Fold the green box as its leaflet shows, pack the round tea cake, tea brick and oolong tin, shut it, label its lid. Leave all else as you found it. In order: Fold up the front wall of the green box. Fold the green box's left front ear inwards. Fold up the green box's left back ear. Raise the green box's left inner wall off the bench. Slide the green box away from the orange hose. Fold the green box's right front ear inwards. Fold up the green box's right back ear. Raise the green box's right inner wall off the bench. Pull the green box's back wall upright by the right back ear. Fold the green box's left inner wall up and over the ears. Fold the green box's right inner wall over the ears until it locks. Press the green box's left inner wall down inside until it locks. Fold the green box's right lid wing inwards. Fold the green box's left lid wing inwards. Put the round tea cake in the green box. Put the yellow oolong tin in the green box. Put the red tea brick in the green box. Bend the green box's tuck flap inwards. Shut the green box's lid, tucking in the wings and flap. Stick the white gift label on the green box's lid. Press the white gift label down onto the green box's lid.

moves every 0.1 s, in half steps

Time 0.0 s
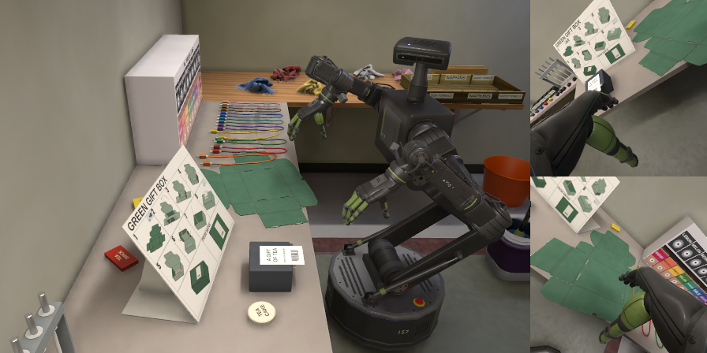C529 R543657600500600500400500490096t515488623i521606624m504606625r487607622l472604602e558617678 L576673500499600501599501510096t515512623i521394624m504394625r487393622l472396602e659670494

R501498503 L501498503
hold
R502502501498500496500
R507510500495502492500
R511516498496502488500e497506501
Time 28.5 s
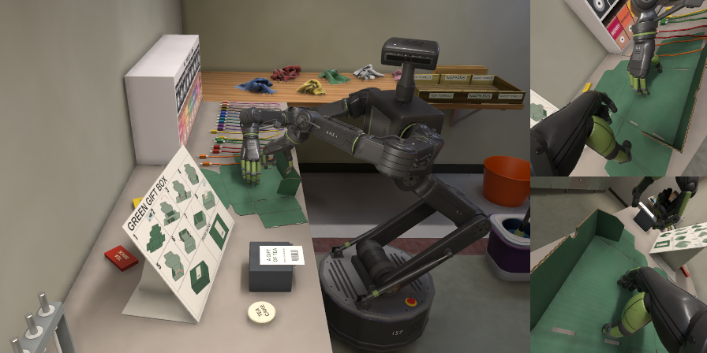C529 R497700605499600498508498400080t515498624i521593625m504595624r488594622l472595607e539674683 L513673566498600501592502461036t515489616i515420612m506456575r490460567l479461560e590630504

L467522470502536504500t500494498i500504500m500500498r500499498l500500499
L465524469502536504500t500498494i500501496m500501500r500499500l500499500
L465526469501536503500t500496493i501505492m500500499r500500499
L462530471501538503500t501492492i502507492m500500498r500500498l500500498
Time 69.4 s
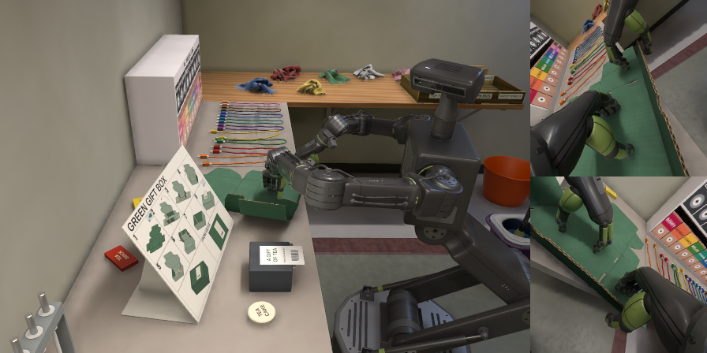C529 R543697603500600500400500510048t515515624i521578625m504578625r487579622l472580609e604671664 L516699571499600501508501400070t515496624i521410625m504412625r487411621l473409608e541639476

R483498504
R455498512
R433492509 Lt501503500i500503501m499493502
R428486497 Lt501502500
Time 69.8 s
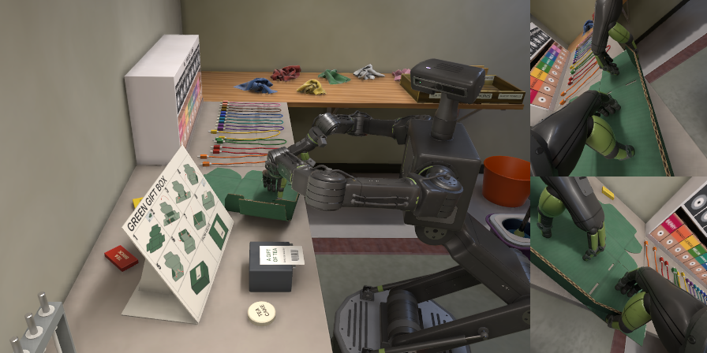C529 R533696604500600500400500510049t515514624i521578625m504578625r487579622l472580609e601671662 L517699571499600502508502400072t515499624i521412625m504411625r487411621l473409608e541639476

R433482479t500501500 Lt501501500m500493502
R440484460 Li500501500m500496501
R468488480t500502500 Lt500494501i500502500m500499500
R507492533500504500500e520490520 Lt500489501i500504500m500502500
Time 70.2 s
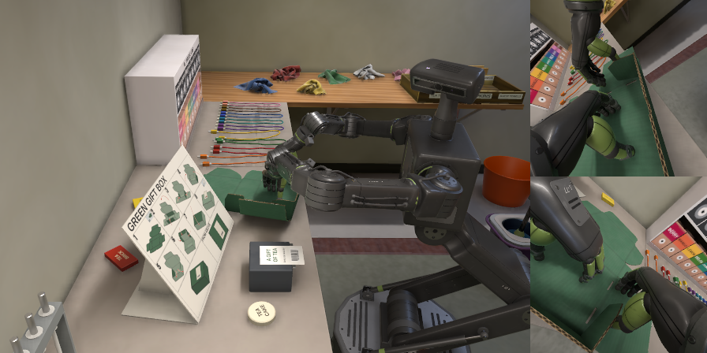C529 R523693600500600500401500510048t515515624i521578625m504578625r487579622l472580609e591670655 L516699570499600502508502400072t515499624i521412626m504411625r487411621l473409608e541639476

R537494573499508502500e561488550
R547496582499508502500e576490555 Lt500488500i500505500
R559496561500506500500 Li500506500m500503500
R574494528500504500500 Li500505500
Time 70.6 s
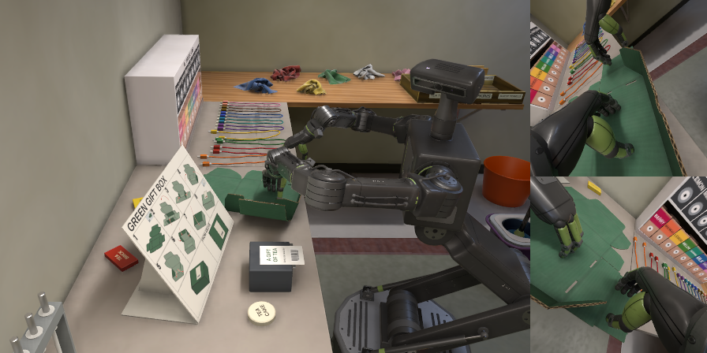C529 R535692616499600500401499515047t515516624i521578625m504578625r487579622l472580609e606668666 L516699571500600501508501400068t515495624i521412625m504412625r487411621l473409608e541639476

R584494501 Lt500492500i500504500m500502500
R588494485501502498500 L503524492t500494500i500502500m500501500
R560494465 Lt500496500i500501500
R511498441 Lt500498500m500500501
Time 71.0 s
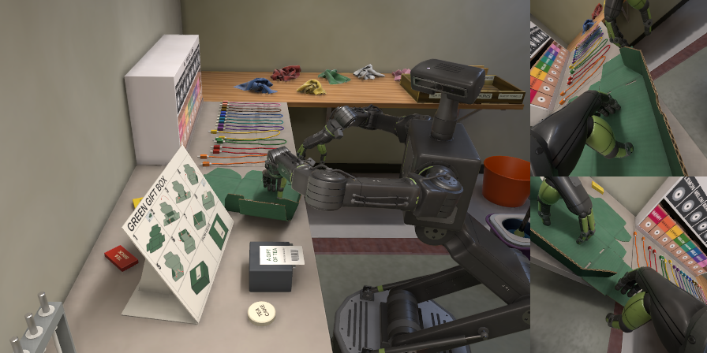C529 R551691611499600500401499517047t515516624i521578625m504578625r487579622l472580609e614666670 L517699571499600501508501400067t514494624i521412625m504411625r487411621l473409608e541639476

R468500435500504500500 Li500501500
R443500447501508503500 Lt501499500
R442500456502510504500 Lt501500500i500500501
R454500449e435500454
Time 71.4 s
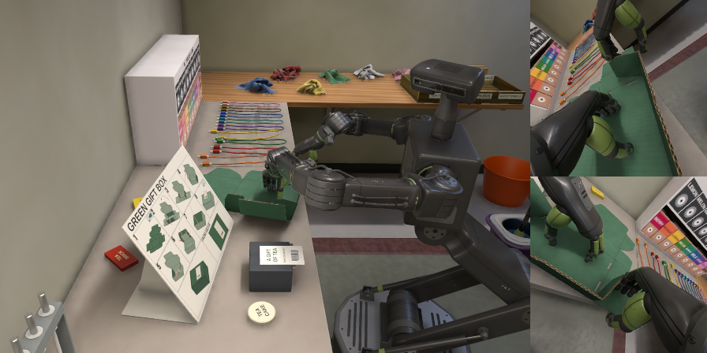C529 R540691599497600501403497522047t515516624i521578625m504578625r487579622l472580609e597670660 L516699571499600501508501400067t515494624i521412625m504412625r487411621l473409608e541639476

R467500444502504501500
R475500439 Li500499500m500499500
R484500447t500505500i500495500m500495500r500495500l500494500e459488464
R492498469t501500500e478476486
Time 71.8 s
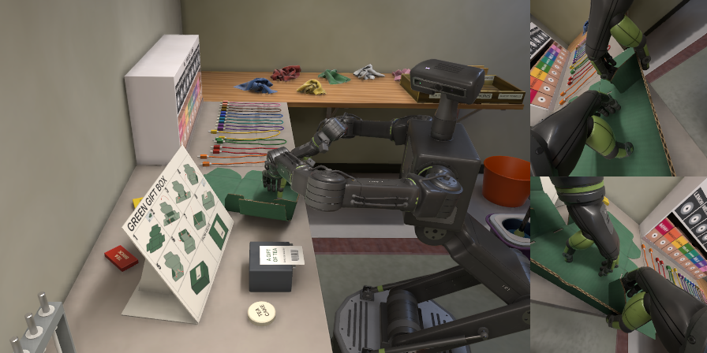C529 R535692588497600502403497523045t514516625i521576626m504576625r487577622l472577609e586668650 L516699570500600502508502400067t515494624i521411625m504411625r487411621l473409608e541639476

R498496485498500499500i500495500r500495500e491480499
R498496489i500502500m500496500r500495500l500494500e494484501 Lt500501501
R498498489m500496500r500495500e493488496
R499498487i500503500m500496500r500495500l500495500
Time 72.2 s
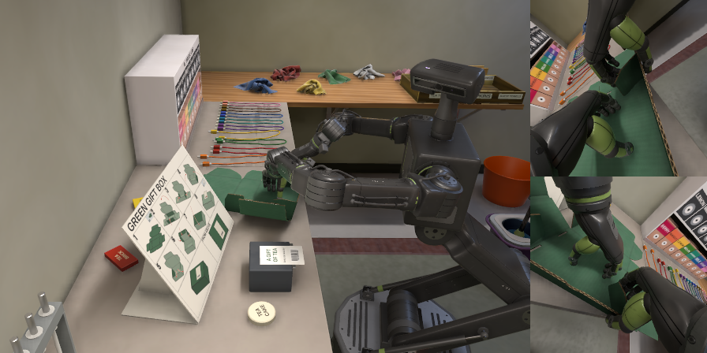C529 R535691585497600501403497524044t515514624i521576626m504570625r487570622l472571609e584664649 L516699570500600501508501400067t515494625i521412625m504411625r487411621l473409608e541639476

R499498487m500496500r500495500l500495500 Lt500501500
R500498488499500497500m500496500r500495500l500495500e491490492
R500498488m500496500r500495500l500495500e492482495
R499498487m500496500r500495500l500495500e492480495
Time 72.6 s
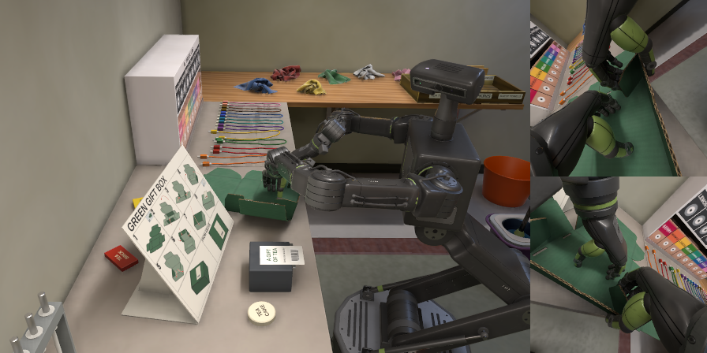C529 R535691583499600500403499524041t515515624i521577626m504566625r487564622l472565609e582662648 L516699570500600501508501400067t515494624i521412625m504411625r487411621l473409608e541639476

R498498489m500496500r500495500l500495500e493486496
R499498490m500496500r500495500l500495500
R500498488499500497500m500496500r500495500l501495500
R499498487m500498500r500495500l501495500e493490496
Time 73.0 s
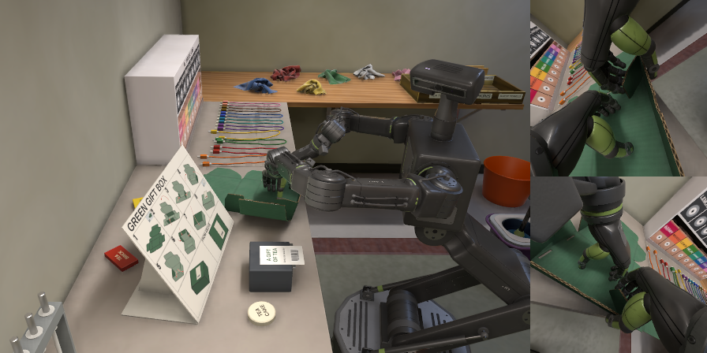C529 R535691580500600500403500524039t515515624i521577626m504562625r487558622l472559609e580660646 L516699570500600501508501400067t515494624i521412625m504411625r487411621l473409608e541639476

R499498490t500508500i500497500m500500499r500505500l500507500e495486497
Rt501511499i500495499m500500499
Rl500508500
Rt501508499i500495499m500495499r500501500l500501500
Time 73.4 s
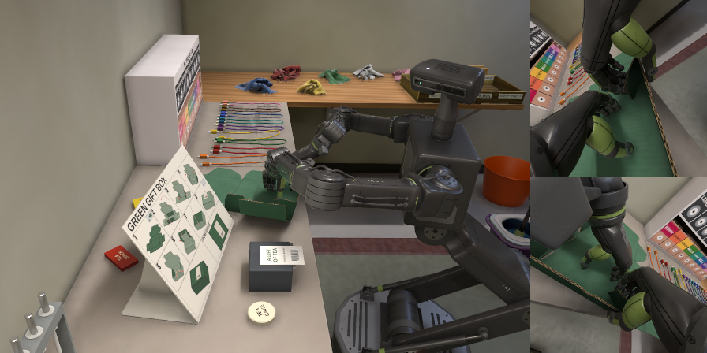C529 R535691579500600500403500524031t515521624i521573625m504562625r487564622l472566609e579659646 L516699570500600501508501400067t515494624i521411625m504411625r487411621l473409608e541639476

Rm500494499r500498500l500498500
hold
Rt501506499i500497500m500495499r500497500l500497500
Rt501506499
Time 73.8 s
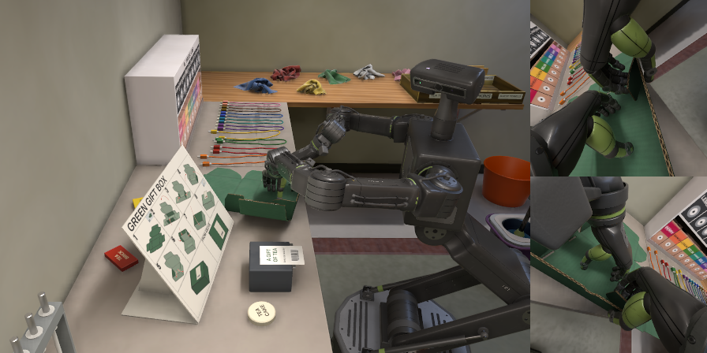C529 R535691579500600500403500523024t515524624i521569624m504558625r487561622l472563609e579659646 L516699570500600501508501400067t515494624i521411625m504411625r487411621l473409608e541639476

hold
Rt501506499i500498500m501497499r500499500l500498500
Rr500499500
Rt501506499m500497499
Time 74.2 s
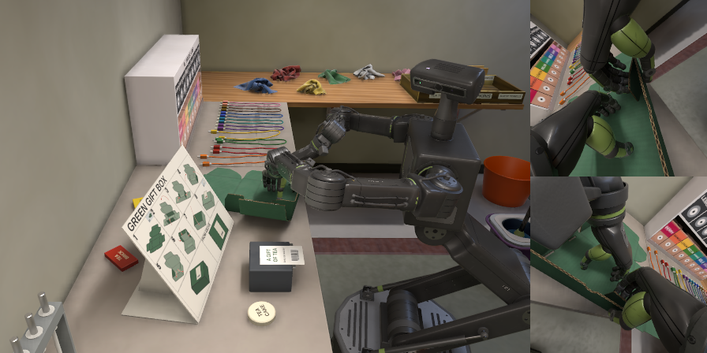C529 R535691579500600500403500523021t515526624i521566624m504557624r487559622l472561609e579659646 L516699570500600501508501400067t515494624i521411625m504411625r487411621l473409608e541639476

Ri500499500r500498500
R497498501t500502500m500499500r500499500
R496498500t500499500i500501500m500501500r500501500
R493494500t500497500i500503500m501503500r500504500l500503500
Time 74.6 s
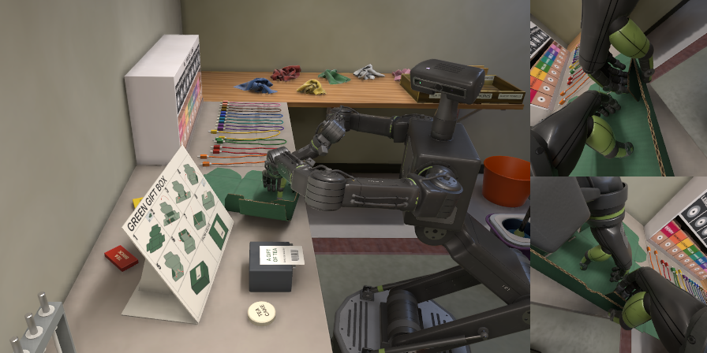C529 R535690579500600500403500524022t515524624i521566624m504557625r487559622l472560609e579659646 L516699570500600501508501400067t515494624i521411625m504411625r487411621l473409608e541639476

R493486500t500496500i500505500m500505500r500506500l500505500
R493478500t500490500i500511501m500518501r500511500l501512500
R494476501t501482500i500516501m500525500r500523500l500523500
R493476503t501482500i500515501m500519500l500519500
